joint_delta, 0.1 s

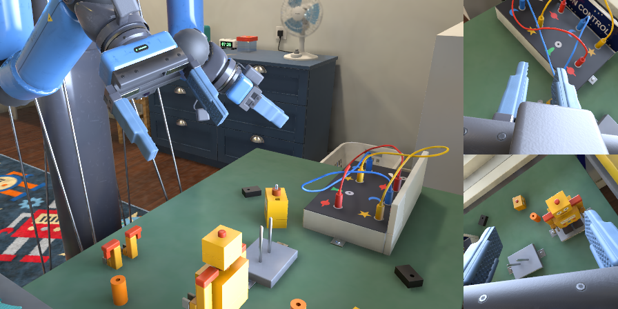R joints 4 -15 141 0 -80 -161, 458 -241 287, 71 -5 -71, -29 -93 -23, 94. L joints -49 -10 117 -53 -100 77, 401 115 205, 60 52 -62, 65 -76 0, 30. Torso joints 728. Base. Camera 768 -595 444, -52 77 -38, 83 56 0

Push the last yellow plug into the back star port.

done
